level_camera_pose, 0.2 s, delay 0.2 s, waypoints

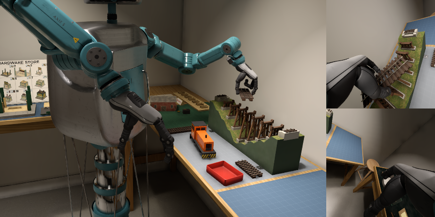R -37 300 595, 0 100 0, 93 0 -37, 96, tips 15 -12 123, 21 106 124, 4 106 125. L 379 352 1284, -12 99 2, -98 -12 13, 29, tips 15 -17 124, 15 -76 125, 6 -44 63. Base. Camera 608, 1 32 95, 100 -2 0
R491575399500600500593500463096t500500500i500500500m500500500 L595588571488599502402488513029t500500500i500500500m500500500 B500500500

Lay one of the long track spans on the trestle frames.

L607593549487599499402487486014t501492499i501507499
